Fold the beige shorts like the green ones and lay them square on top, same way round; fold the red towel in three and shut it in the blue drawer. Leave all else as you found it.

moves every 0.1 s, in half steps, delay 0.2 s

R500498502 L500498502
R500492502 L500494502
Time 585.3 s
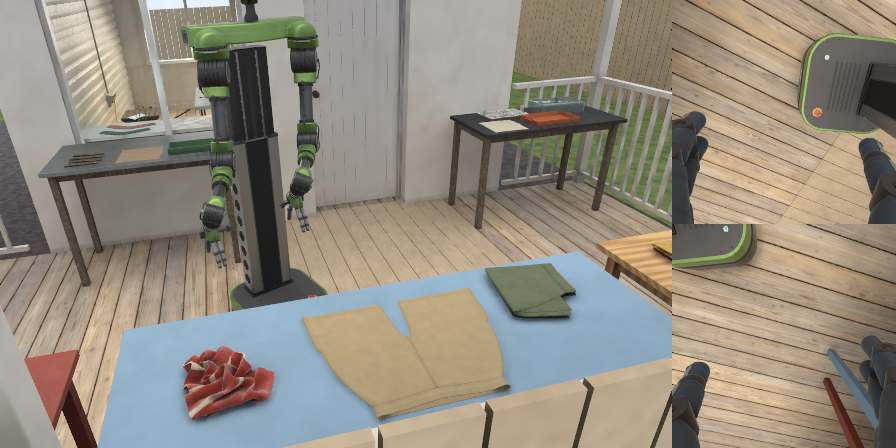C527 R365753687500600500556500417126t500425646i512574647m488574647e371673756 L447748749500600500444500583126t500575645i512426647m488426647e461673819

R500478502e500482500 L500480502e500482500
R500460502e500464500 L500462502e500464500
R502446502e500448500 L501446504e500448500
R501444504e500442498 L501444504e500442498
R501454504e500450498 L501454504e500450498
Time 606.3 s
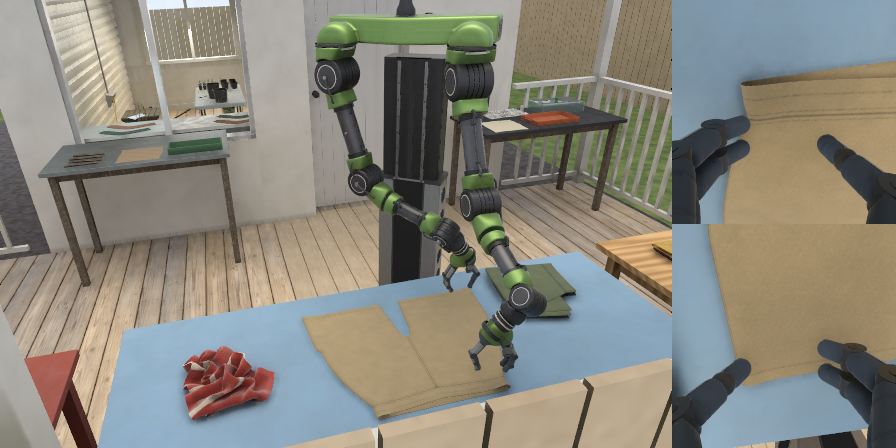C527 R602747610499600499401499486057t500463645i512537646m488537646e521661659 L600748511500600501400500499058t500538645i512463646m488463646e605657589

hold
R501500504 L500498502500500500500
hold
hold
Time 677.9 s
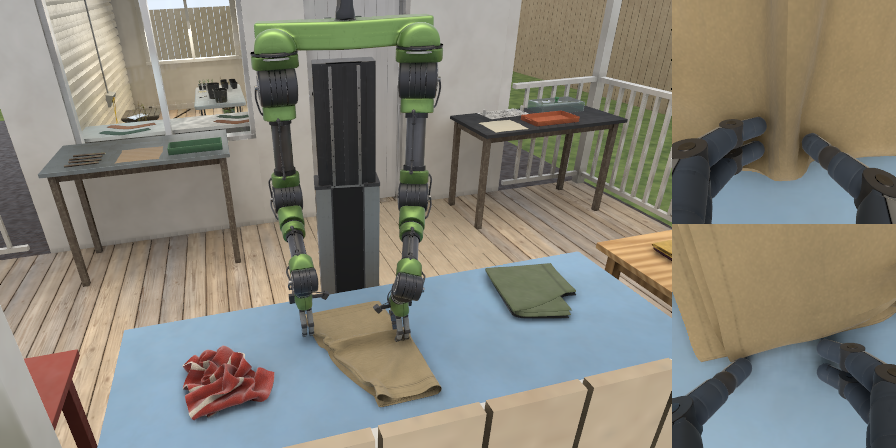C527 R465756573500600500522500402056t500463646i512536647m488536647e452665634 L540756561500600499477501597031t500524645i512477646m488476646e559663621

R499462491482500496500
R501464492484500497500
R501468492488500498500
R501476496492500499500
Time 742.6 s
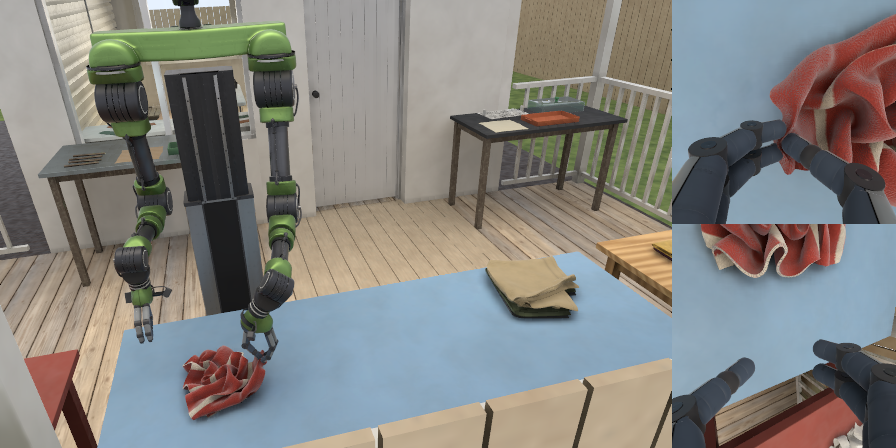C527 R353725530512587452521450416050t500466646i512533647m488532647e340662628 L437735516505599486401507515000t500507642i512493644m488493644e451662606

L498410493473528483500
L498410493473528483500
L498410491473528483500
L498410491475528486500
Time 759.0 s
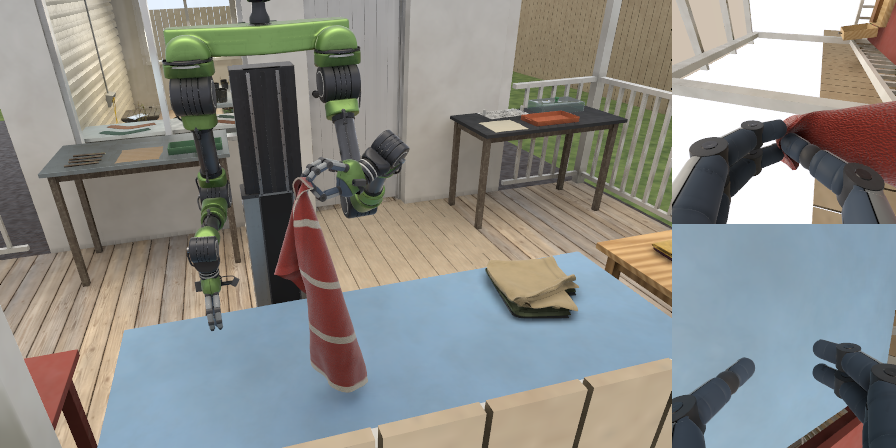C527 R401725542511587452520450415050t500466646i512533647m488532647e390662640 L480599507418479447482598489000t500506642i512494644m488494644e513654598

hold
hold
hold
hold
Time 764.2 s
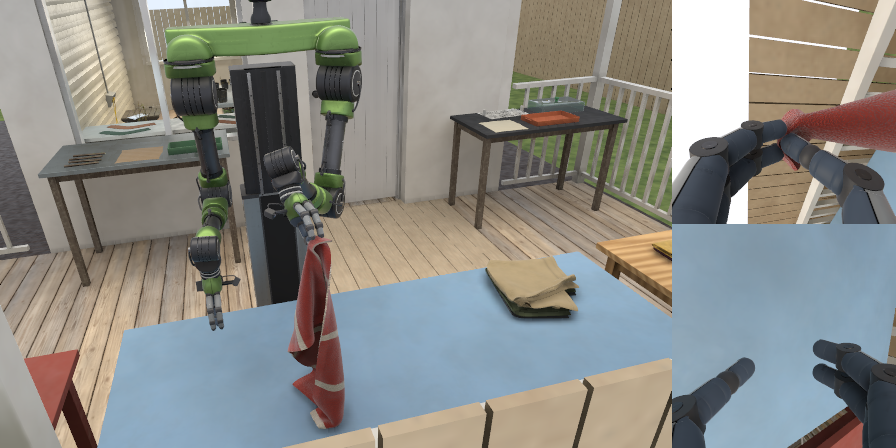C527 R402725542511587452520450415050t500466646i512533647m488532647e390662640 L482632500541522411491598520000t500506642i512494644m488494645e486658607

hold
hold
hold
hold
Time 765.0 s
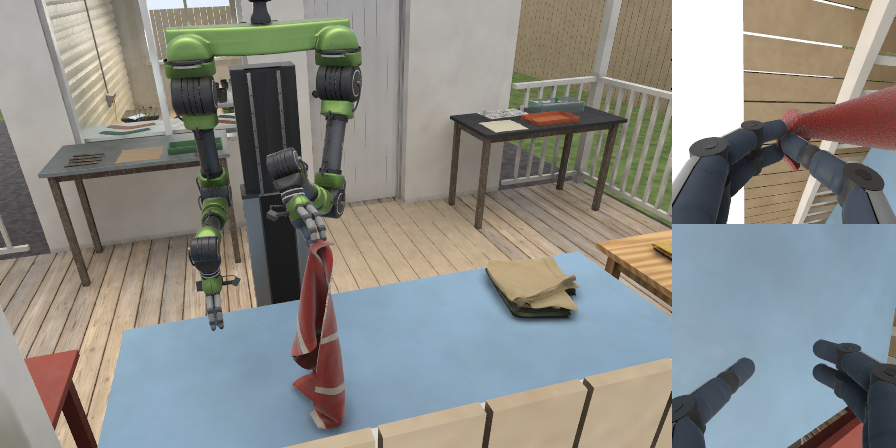C527 R402725542511587452520450415050t500466646i512533647m488532647e390662640 L483634500541525412490597522000t500506642i512494644m488494645e487658607

hold
hold
hold
hold
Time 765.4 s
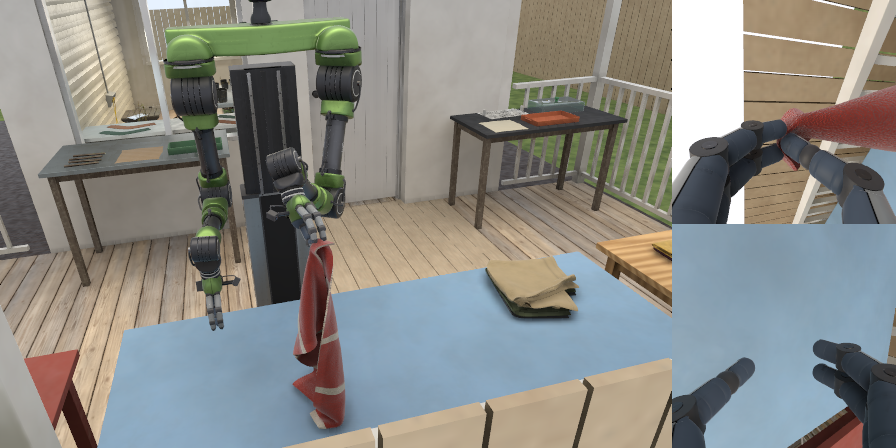C527 R402725542511587452520450415050t500466646i512533647m488532647e390662640 L483634500541525412490597522000t500506642i512494644m488494645e487658607

hold
hold
hold
hold
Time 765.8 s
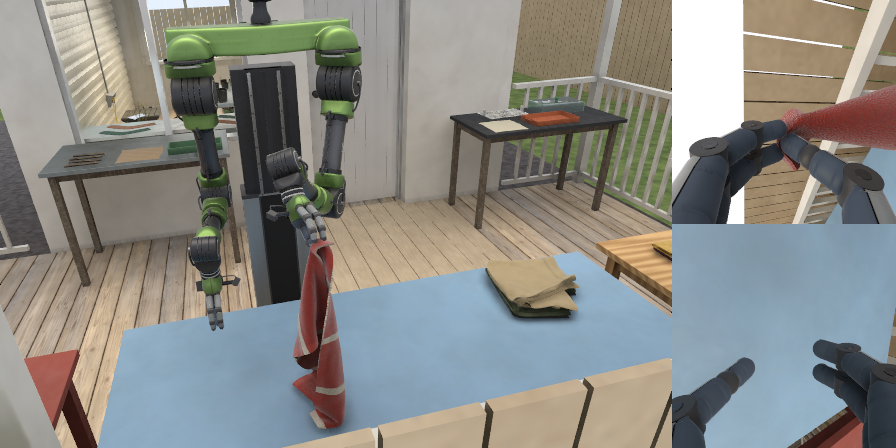C527 R402725542511587452520450415050t500466646i512533647m488532647e390662640 L483634500541525412490597522000t500506642i512494644m488494645e487658607

hold
hold
hold
hold
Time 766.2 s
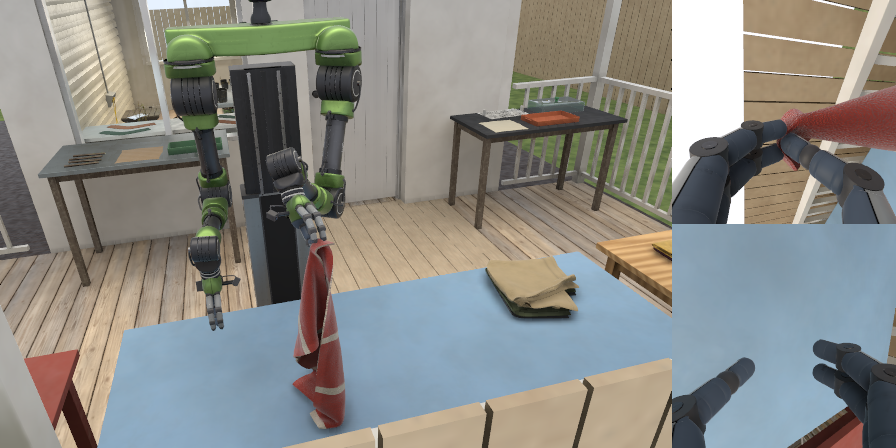C527 R402725542511587452520450415050t500466646i512533647m488532647e390662640 L483634500541525412490597522000t500506642i512494644m488494645e487658607

hold
hold
hold
hold
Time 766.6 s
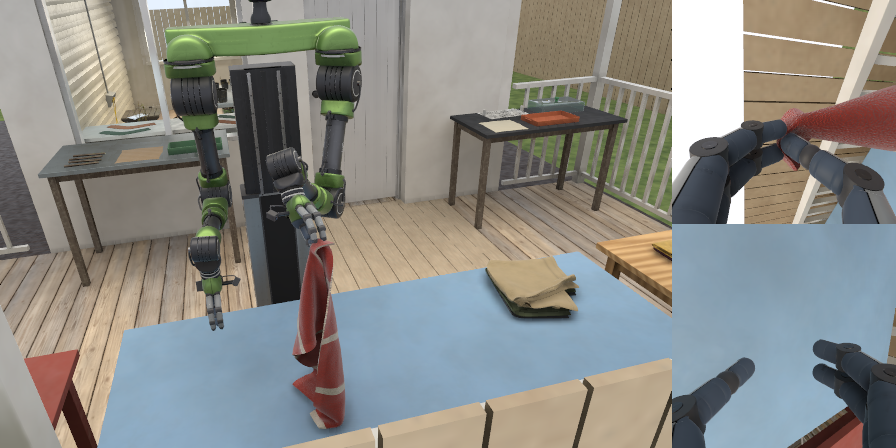C527 R402725542511587452520450415050t500466646i512533647m488532647e390662640 L483634500541525412490597522000t500506642i512494644m488494645e487658607

hold
hold
hold
hold
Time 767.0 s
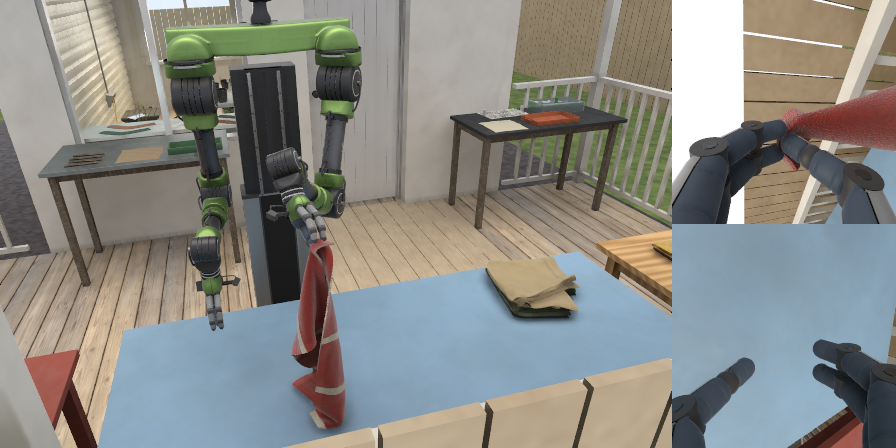C527 R402725542511587452520450415050t500466646i512533647m488532647e390662640 L483634500541525412490597522000t500506642i512494644m488494645e487658607

hold
hold
hold
L505502505500498502500
L510506511499498504500
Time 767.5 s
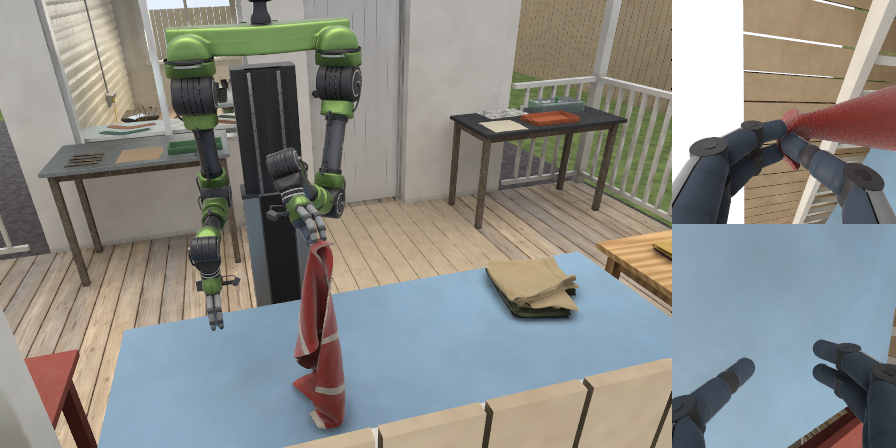C527 R402725542511587452520450415050t500466646i512533647m488532647e390662640 L483634500541525412490597522000t500506642i512494644m488494645e487658607

L519514515501496506500
L528518521500496508500
L535526527502494511500
L542530530501494513500
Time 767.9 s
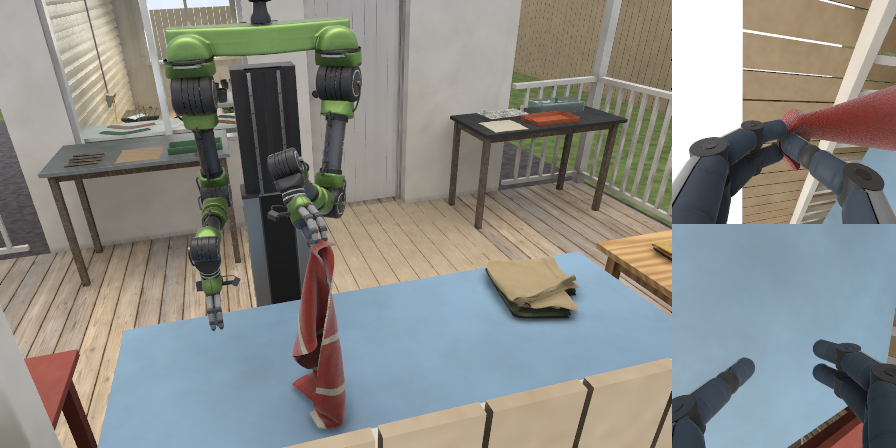C527 R402725542511587452520450415050t500466646i512533647m488532647e390662640 L484635500541525412489597522000t500506642i512494644m488494645e487658608

L546532533503492515500
L548534534503492515500
L548534534502492517500
L548534534502492517500
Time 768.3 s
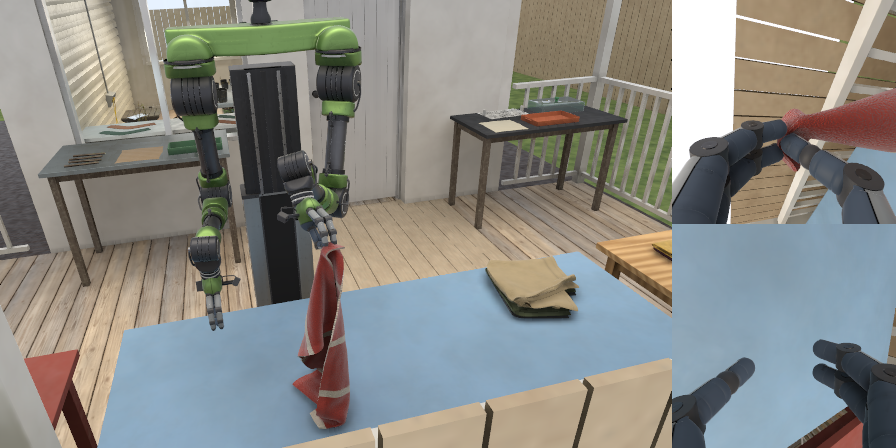C527 R402725542511587452520450415050t500466646i512533647m488532647e390662640 L490639504542528414482596523000t500506642i512494644m488494645e491660612

L548534534502492517500
L547534536503492515500
L549534536503492515500
L549534536501492515500
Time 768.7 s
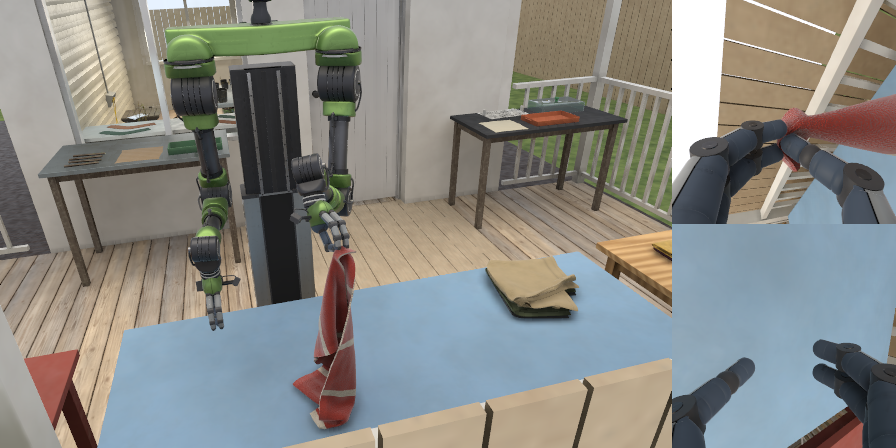C527 R402725542511587452520450415050t500466646i512533647m488532647e390662640 L496644508543533416474594523000t500506642i512494644m488494645e495662618

L549532536500492516500
L547534536502492517500
L547532536503492515500
L548532534503492513500
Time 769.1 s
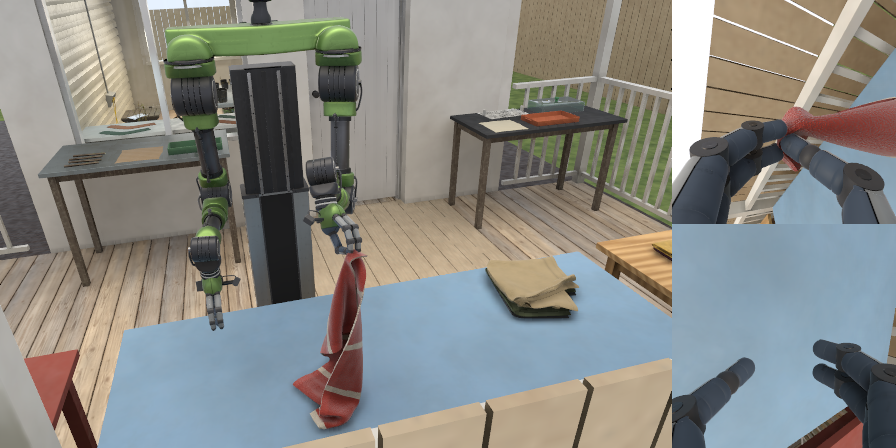C527 R402725542511587452520450415050t500466646i512533647m488532647e390662640 L505650514544538418464591523000t500506642i512494644m488494645e498664625

L548532534504492511500
L550532534504490511500
L547532536504490511500
L547532536504490511500
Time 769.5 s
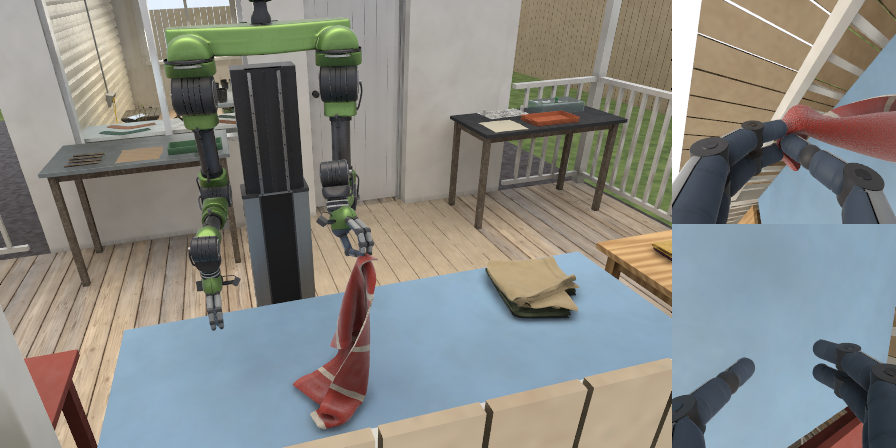C527 R402725542511587452520450416050t500466646i512533647m488532647e390662640 L511655518544542420457588522000t500506642i512494644m488494645e500665631

L547532536504490511500
L549532536506490512500
L549532536506488512500
L547532536506488512500
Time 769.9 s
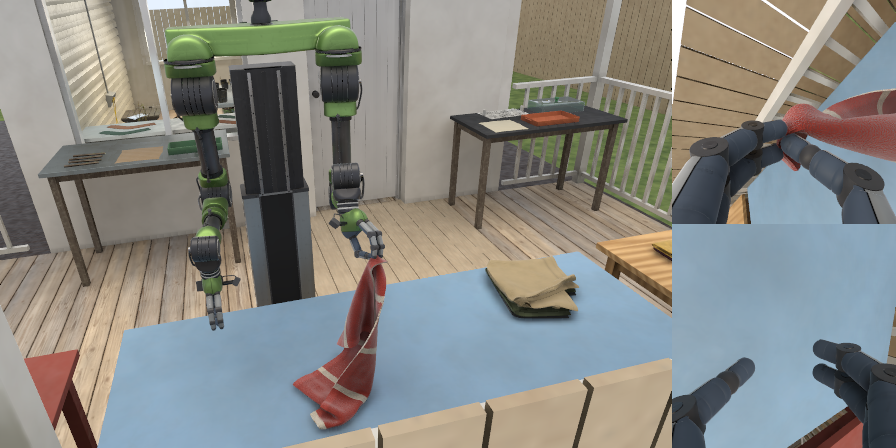C527 R402725542511587452520450415050t500466646i512533647m488532647e390662640 L518660523545546423451584522000t500506642i512494644m488494645e500665636

L547530536504490511500
L547530536504490511500
L549530538504490511500
L549530538504490511500
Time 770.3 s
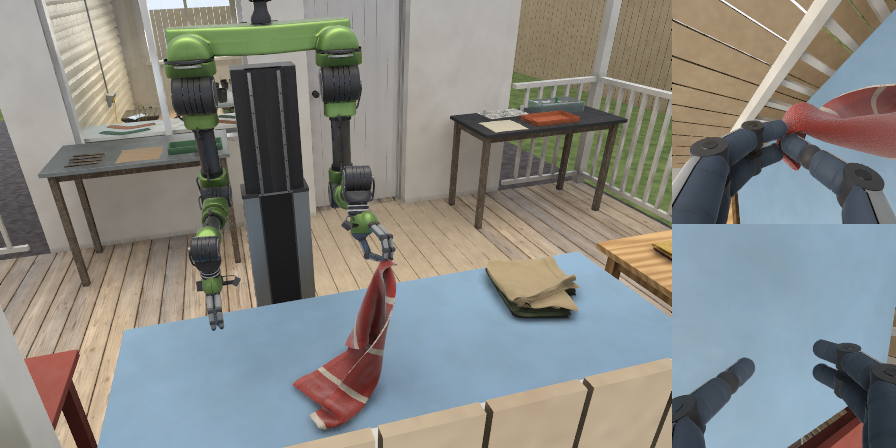C527 R402725542511587452520450415050t500466646i512533647m488532647e390662640 L526665528546551427445581521000t500506642i512494644m488494645e500665640

L547532538506490512500
L547532536506490512500
L547530536506488512500
L549530536504488511500
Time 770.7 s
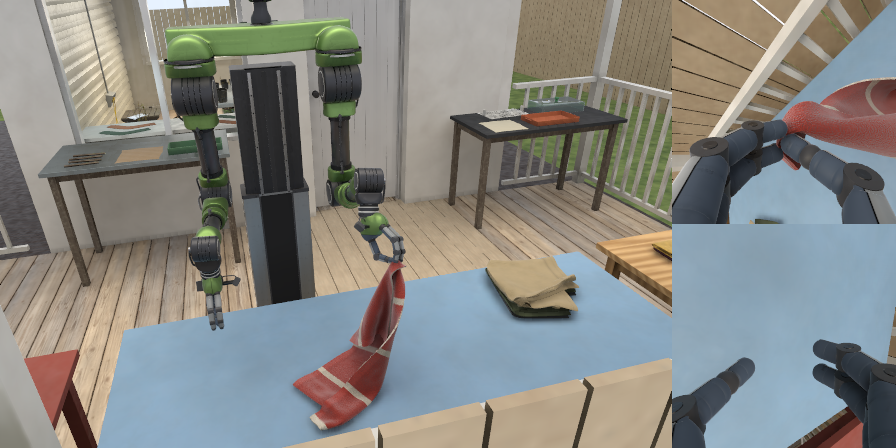C527 R402725542511587452520450415050t500466646i512533647m488532647e390662640 L534671534547556431438576520000t500506642i512494644m488494645e499665644

L549530536504488511500
L549530536504490511500
L549530538504490511500
L547528536504490511500
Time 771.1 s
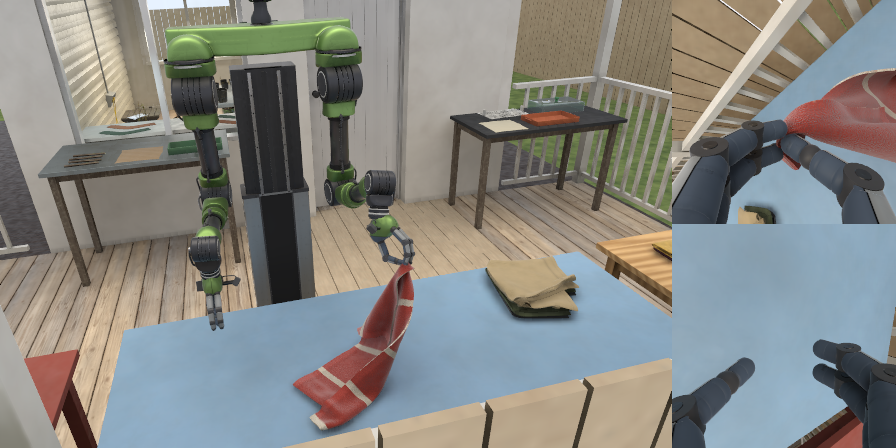C527 R402725542511587452520450415050t500466646i512533647m488532647e390662640 L541675539547560435433572518000t500506642i512494644m488494645e498665645

L543526535504490509500
L540522530504492509500
L531518526504494507500
L524514520503494505500
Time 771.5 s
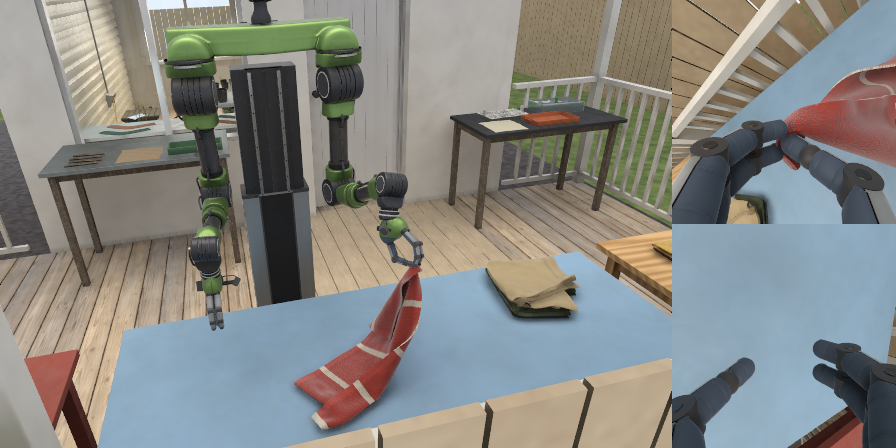C527 R402725542511587452520450416050t500466646i512533647m488532647e390662640 L549681544547564439428567516000t500506642i512494644m488494645e497665646

hold
hold
L503500505
hold
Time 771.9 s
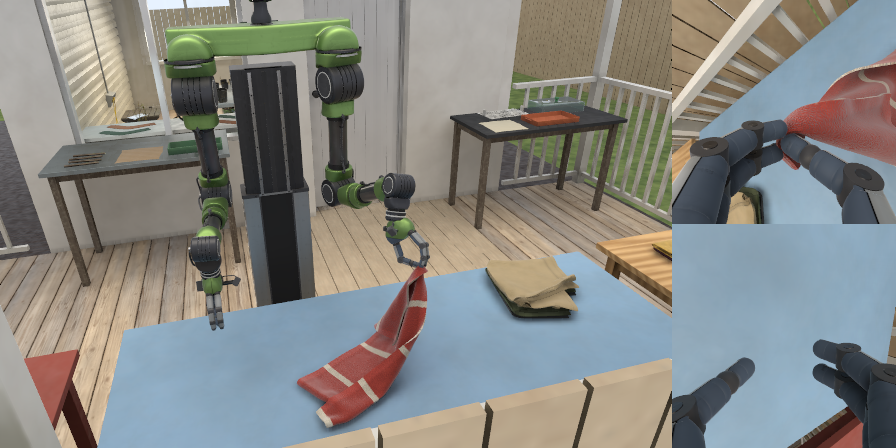C527 R402725542511587452520450415050t500466646i512533647m488532647e390662640 L553684548546567442425565515000t500506642i512494644m488494645e497665646

hold
hold
L500498502500500502500
hold
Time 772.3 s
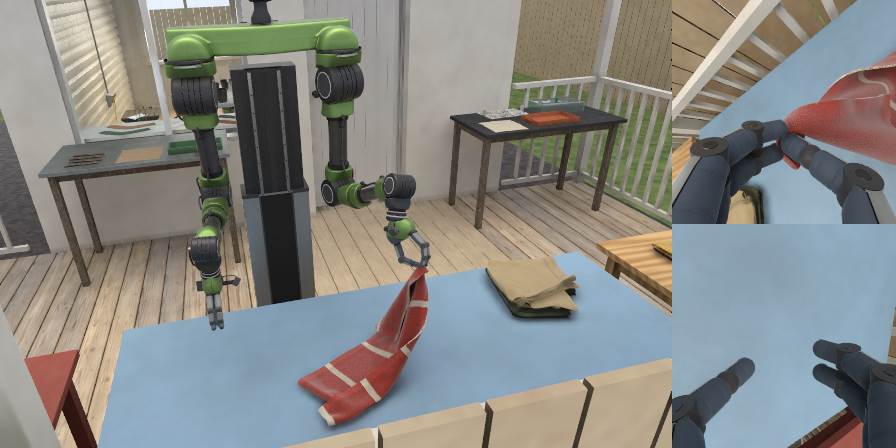C527 R402725542511587452520450415050t500466646i512533647m488532647e390662640 L554684548547567442425565514000t500506642i512494644m488494645e497665646

hold
hold
hold
hold
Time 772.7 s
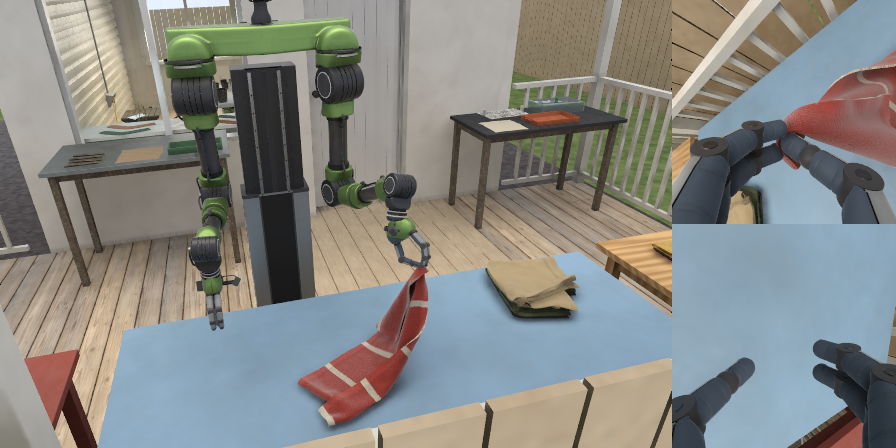C527 R402725542511587452520450415050t500466646i512533647m488532647e390662640 L554684548546567442425564514000t500506642i512494644m488494645e497665645

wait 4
L504500501500502500500
L508504502502502500500
L518508502502504500500
L524512502504504501500
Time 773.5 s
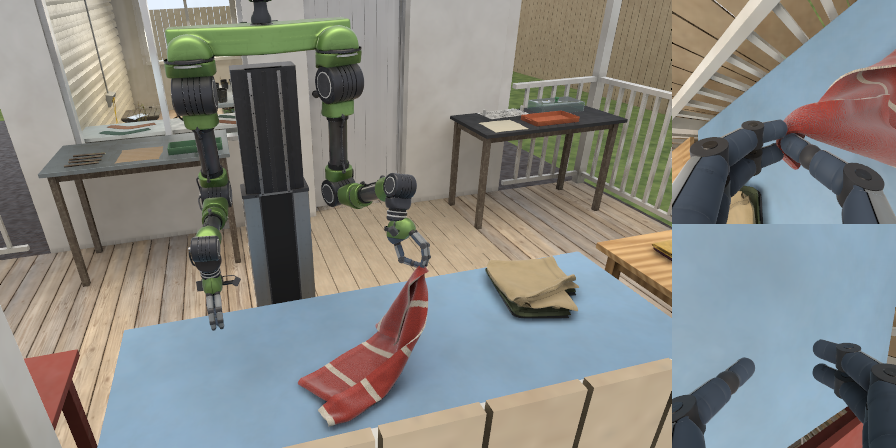C527 R402725542511587452520450415050t500466646i512533647m488532647e390662640 L554684548546567442425564515000t500506642i512494644m488494645e497665645

L533516501506506501500
L538518503508506502500
L543520502508506502500
L545522502508506502500
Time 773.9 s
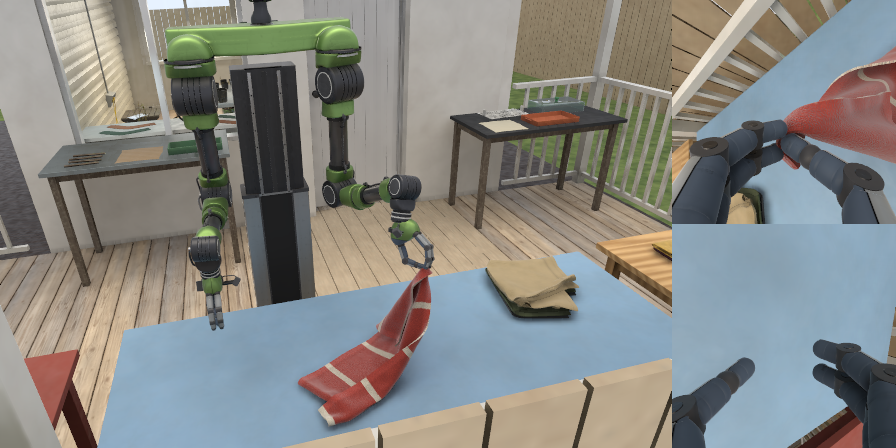C527 R402725542511587452520450416050t500466646i512533647m488532647e390662640 L557686548544568442425564517000t500506642i512494644m488494645e498665643

L543522502508508502500
L542522504508508502500
L542522504508508502500
L542524506508506502500
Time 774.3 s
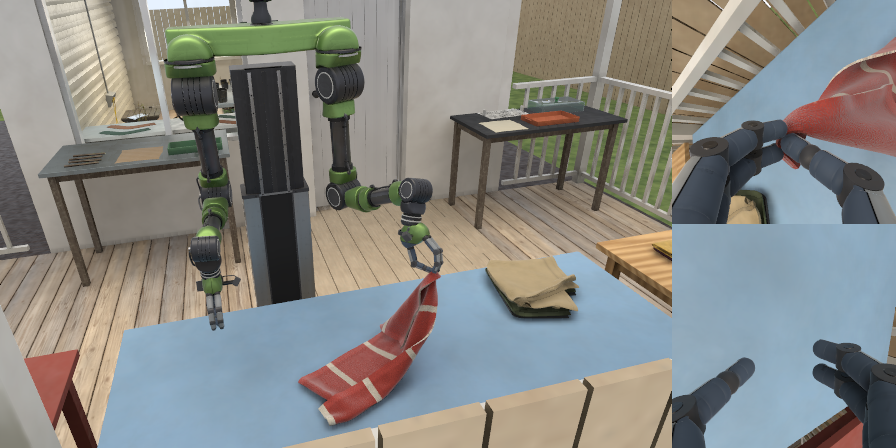C527 R402725542511587452520450415050t500466646i512533647m488532647e390662640 L564689548542571443425562523000t500506642i512494644m488494645e502665639

L542526504508506502500
L542526504508506502500
L542526506508508500500
L540526505508508500500
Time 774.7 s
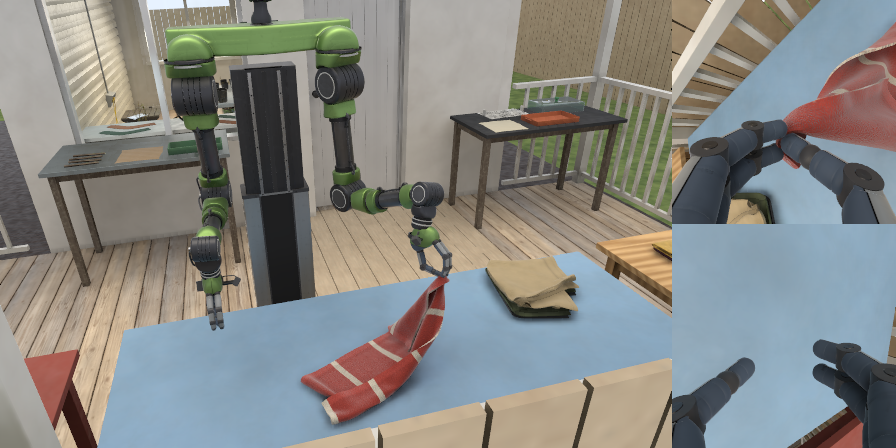C527 R402725542511587452520450415050t500466646i512533647m488532647e390662640 L570693548539574445425560528000t500506642i512494644m488494645e505665635

L540526505508508500500
L540526505508508500500
L540528505508508500500
L538528505508506500500t500482490
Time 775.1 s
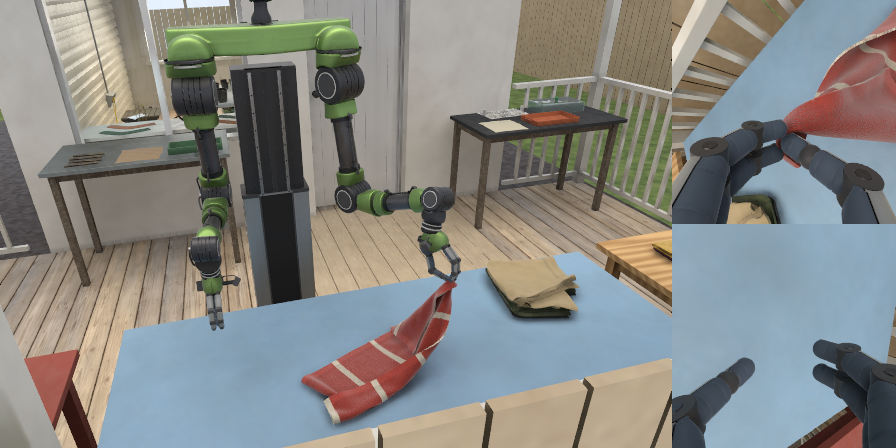C527 R402725542511587452520450415050t500466646i512533647m488532647e390662640 L577697548536576446426559534000t500506642i512494644m488494645e509664631

L537530507508506500500
L537528507508506500500
L534526506508506500500
L530524505506506499500
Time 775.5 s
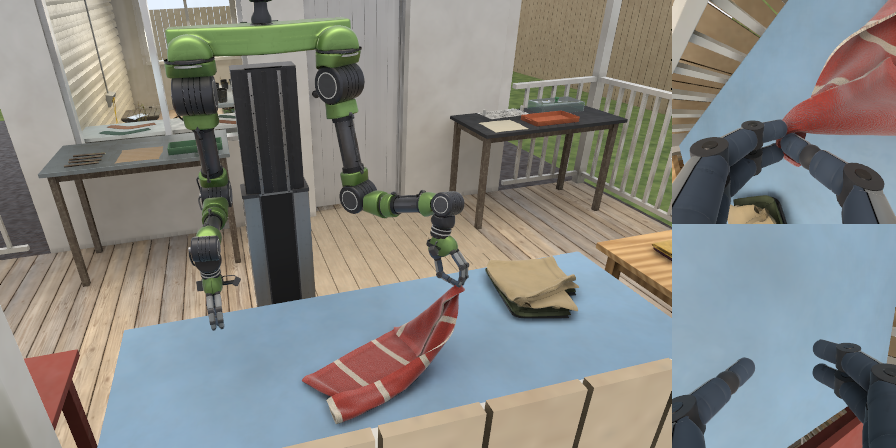C527 R402725542511587452520450416050t500466646i512533647m488532647e390662640 L583702549534579448428557539000t500506642i512494644m488494645e514663628

L523518505
L518514504504504501500
L510508502
hold
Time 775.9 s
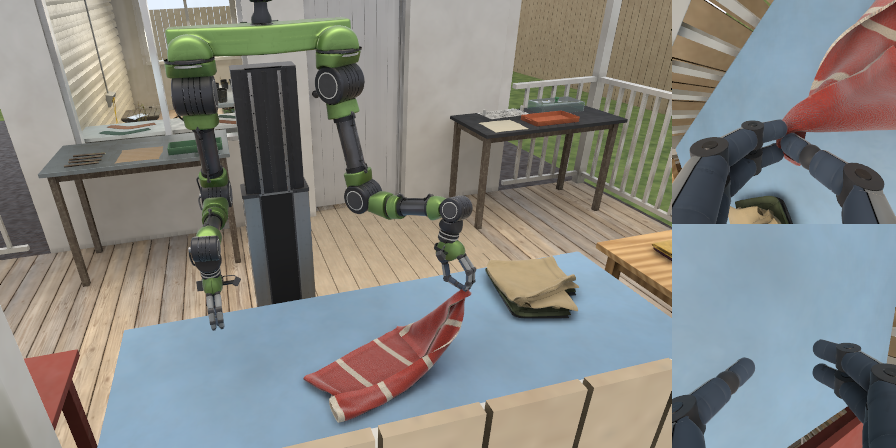C527 R402725542511587452520450416050t500466646i512533647m488532647e390662640 L588706549532580450429555543000t500506642i512494644m488494645e517663626

hold
hold
hold
hold
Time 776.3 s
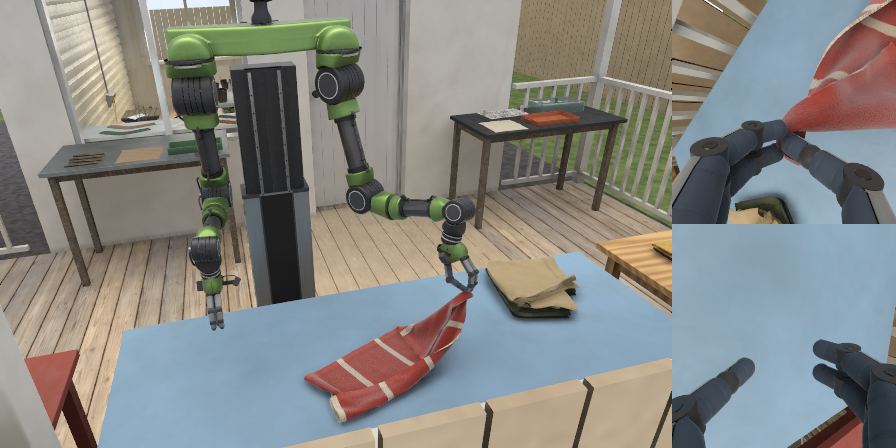C527 R402725542511587452520450416050t500466646i512533647m488532647e390662640 L589708550531581451429555545000t500506642i512494644m488494645e519662625

hold
L497498503
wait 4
L498496501
L496498501
L494498499 B500501501
L490498498 B501502502
L488498497500502500500 B501503502
L487498495 B501504502
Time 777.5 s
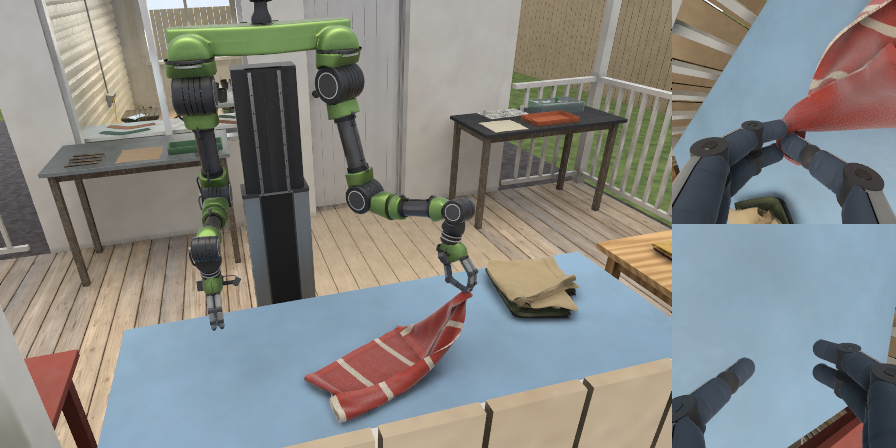C527 R402725542511587452520450416050t500466646i512533647m488532647e390662640 L589708550532581451429555545000t500506642i512494644m488494645e518662625

L485498494 B501505503
L481498493500502500500 B501505504
L477498492 B501505505
L472498489500504500500 B502506505
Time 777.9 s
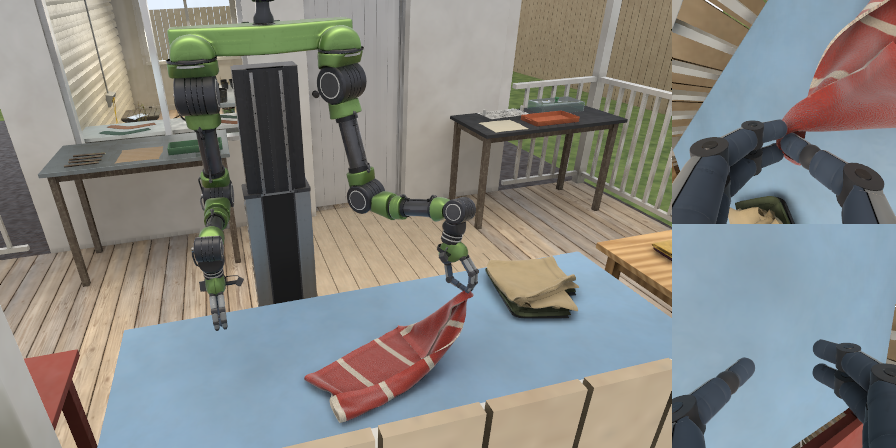C527 R405725541512587452521450416050t500466646i512533647m488532647e392662639 L589707550532581451429555545000t500506642i512494644m488494645e519662626

L468498488 B502508506
L467498485500504500500 B502508506
L465500485500504500500 B502509507
L463498484 B503509507
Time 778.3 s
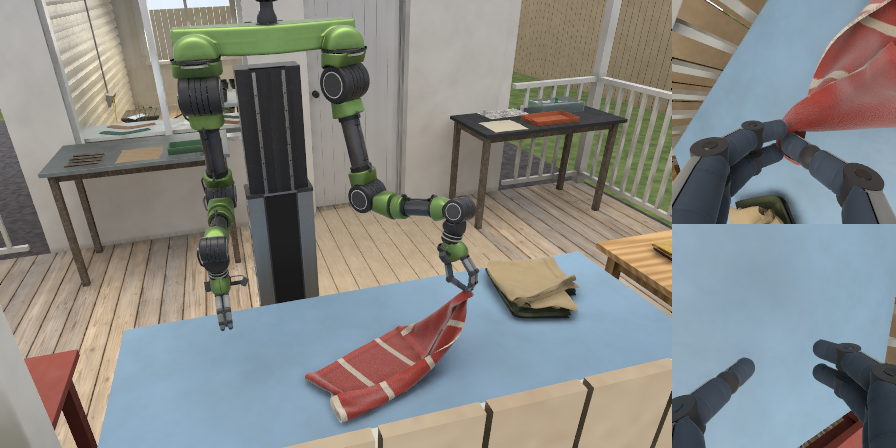C527 R409725541512587452522450416050t500466646i512533647m488532647e394662638 L590707550532581451429555545000t500506642i512494644m488494645e521663627

L457498482498504499500 B503510508
L455498482498504499500 B503511508
L452498478498506499500 B503512509
L450498478500506500500 B503512509
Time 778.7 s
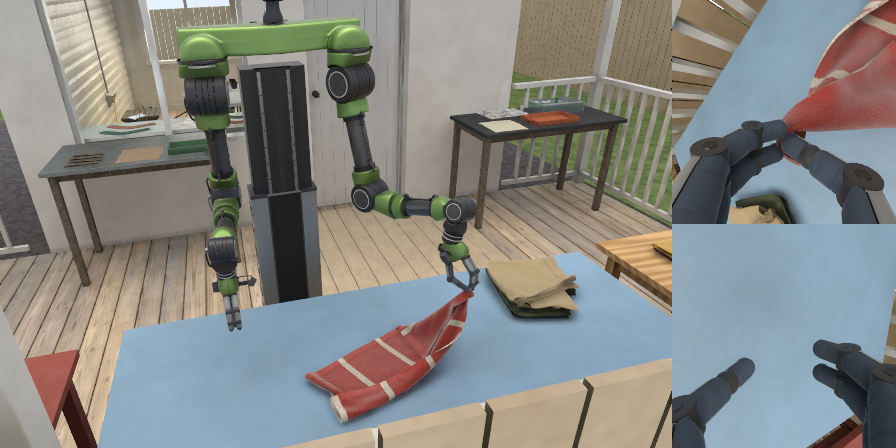C527 R416725540513587452524450417050t500466646i512533647m488532647e399662637 L590707550532581451429555545000t500506642i512494644m488494645e523663629

L448500477 B503512510
L446498478500506500500 B503513510
L442498476500506500500 B503514511
L441498475500506500500 B503514511
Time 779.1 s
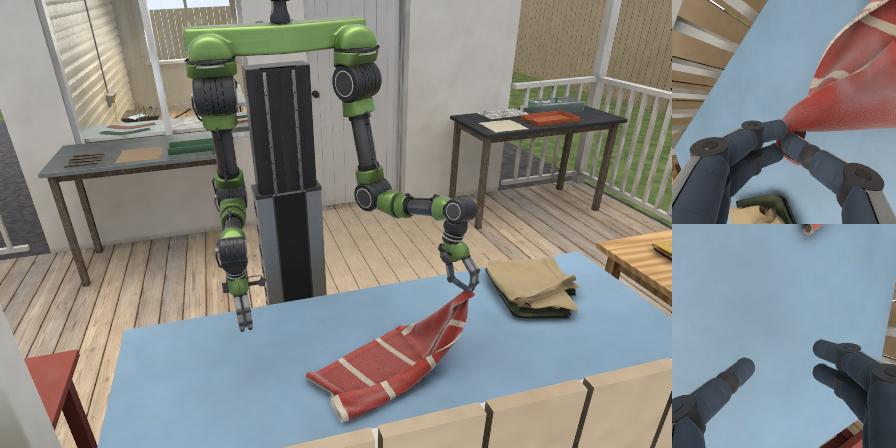C527 R423725539515587453526450417050t500466646i512533647m488532647e404662636 L591707550532581451429555545000t500506642i512494644m488494645e526664632

L439498474499506502500 B504514512
L437500473499506502500 B504515512
L434498471499506502500 B504516512
L434498470500508500500 B504516512
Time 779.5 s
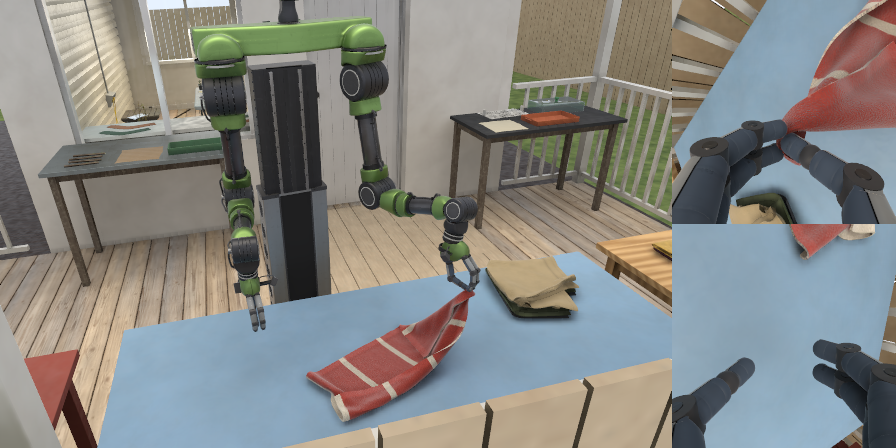C527 R433725539516587453529450418050t500466646i512533647m488532647e410662635 L591707551532581451429555544000t500506642i512494644m488494645e530664635

L432498469500508500500 B504516513
L430498470500508500500 B504516513
L429500468500508500500 B504517513
L426498469 B505517513
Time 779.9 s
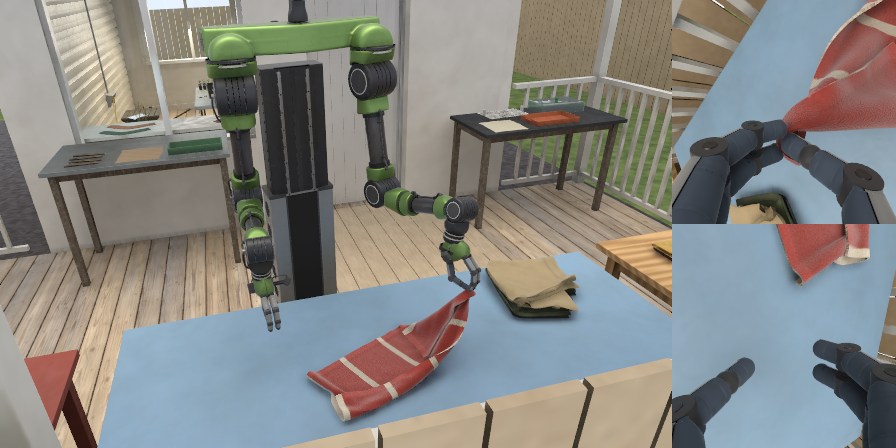C527 R444725538518587454532450419050t500466646i512533647m488532647e417662633 L591707551532581451429555545000t500506642i512494644m488494645e534664639

L427498468498508499500 B505518513
L427498467 B505518514
L427498467499508502500 B504518514
L427498468499508502500 B504517514
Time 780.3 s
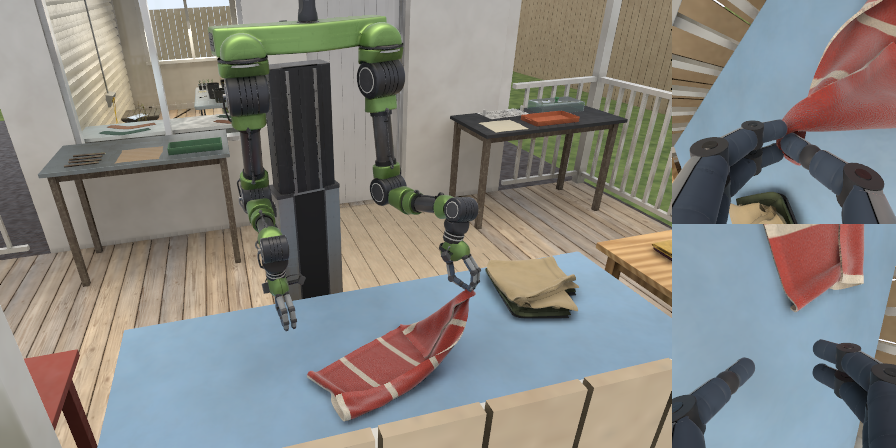C527 R454725538519587454534450420050t500466646i512533647m488532647e425662632 L591707551532581451429555544000t500506642i512494644m488494645e540665643

L424498468499508502500 B504517514
L423498467500508500500 B505518514
L423500466500508500500 B505518514
L425500466500508500500 B505518514
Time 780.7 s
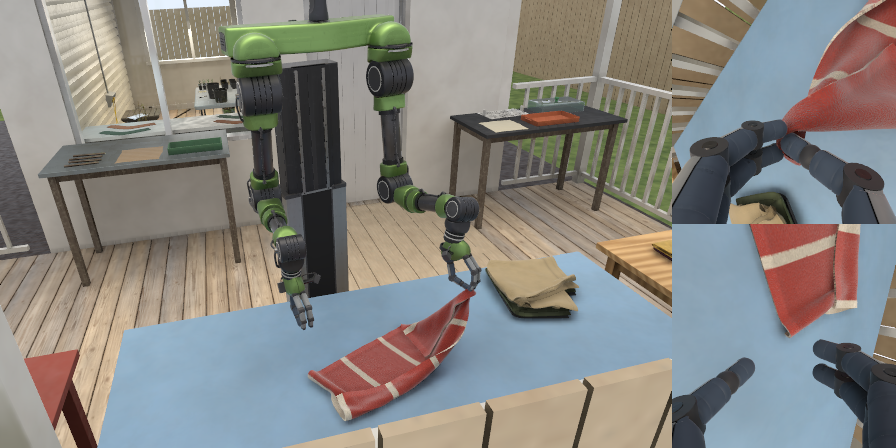C527 R468725539522587455538450422050t500466646i512533647m488532647e433662632 L592707552532581451429555544000t500506642i512494644m488494645e546665646

L426500465500508500500 B504518514
L425498466500508500500 B504518513
L425498467499508502500 B504517513
L426498469499508502500 B505517514
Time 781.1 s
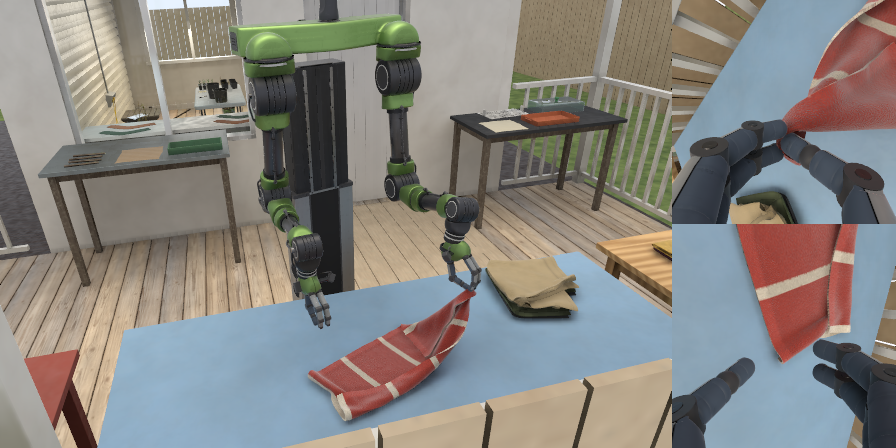C527 R480725540523587456541450423050t500466646i512533647m488532647e442662631 L592708551532581451429555544000t500506642i512494644m488494645e553665650

L427498467499508502500 B505517514
L429498467500508500500 B504517513
L431498467500508500500 B504517513
L429498470500508500500 B504517513
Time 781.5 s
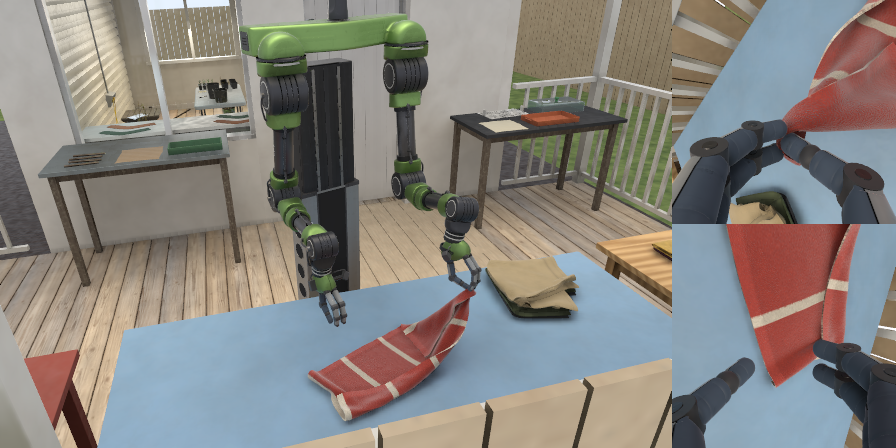C527 R490725541525587457544450425050t500466646i512533647m488532647e450662631 L592707552532581451429555544000t500506642i512494644m488494645e559664652

L430498472 B504516512
L433498471499506502500 B504515512
L434498470499506502500 B504515512
L436498471500508500500 B504515512
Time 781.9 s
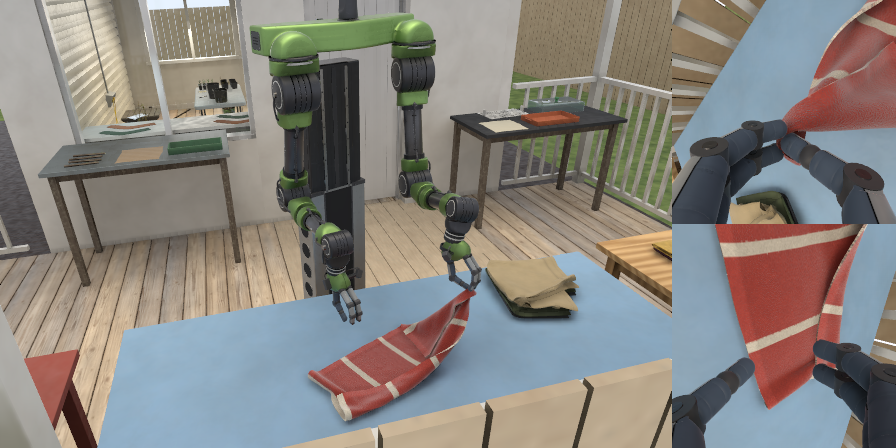C527 R502725543526587458547450427050t500466646i512533647m488532647e458662631 L592707552532581451429555544000t500506642i512494644m488494645e565664654

L438500471 B504515511
L440498475500506500500 B504514511
L442498475499506502500 B503513510
L445498477499506502500 B503512510
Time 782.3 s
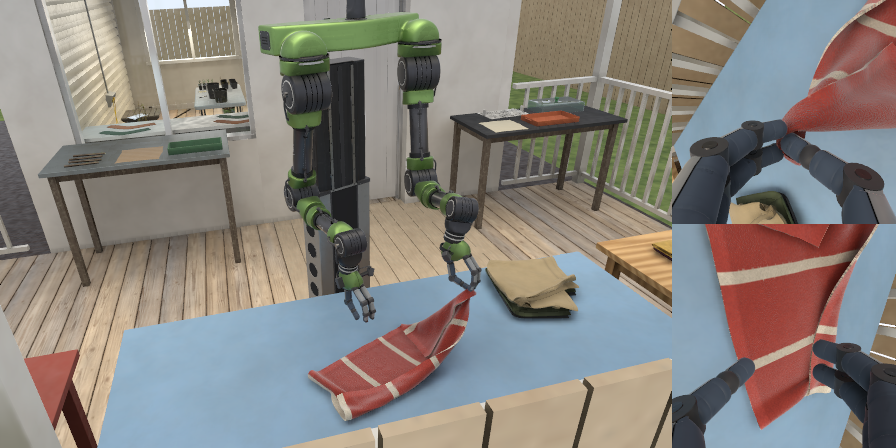C527 R512725545528587459549450428050t500466646i512533647m488532647e465662632 L592707551532581451429555544000t500506642i512494644m488494645e570664655

L447498478500506500500 B503512509
L449498479500506500500 B503512509
L452498478 B503511509
L455500480499504502500 B503510508
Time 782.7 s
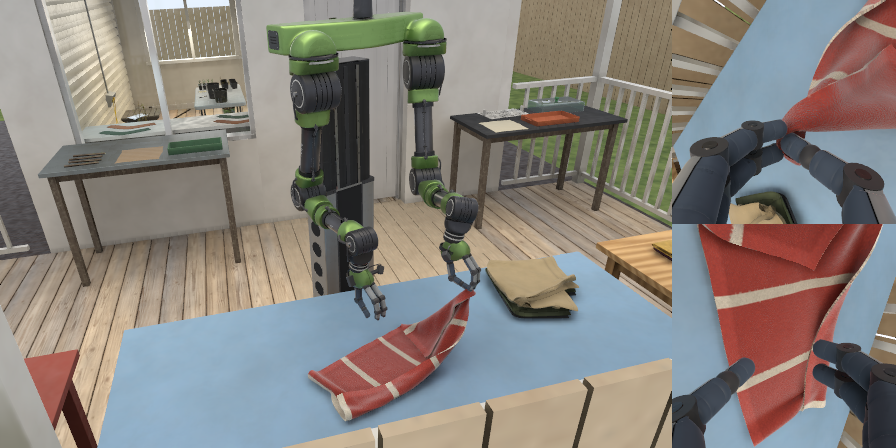C527 R520725547529587460551450430050t500466646i512533647m488532647e470662632 L591707552532581451429555544000t500506642i512494644m488494645e574663656

L459500482500504500500 B502510508
L460498483500504500500 B502509507
L464498485500504500500 B502508507
L465498486 B502508506
